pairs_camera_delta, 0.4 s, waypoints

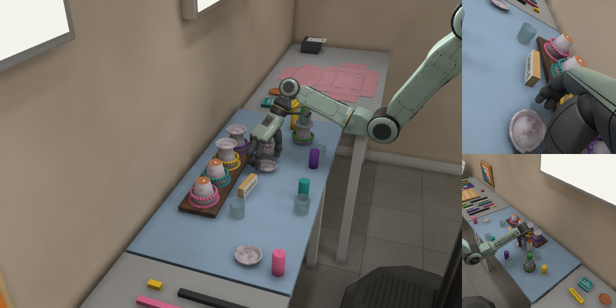R 128 17 1574, 1 85 52, -76 34 -55, 91, tips 19 1 149, 31 111 150, 8 111 150, -13 49 79. Base. Camera 1699, -1 -85 -52

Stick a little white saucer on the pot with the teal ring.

position x=+1 y=+18 z=+12 rotation rx=+0.1 ry=+0.0 rz=+0.0 grip=+1 thumb thumb_x=+0 thumb_y=-1 thumb_z=+0 index index_x=+0 index_y=+1 index_z=+0 middle middle_x=+0 middle_y=+0 middle_z=+0 ring ring_x=+0 ring_y=+0 ring_z=+0 | base forward=+0 left=+0 turn_left=+0.0
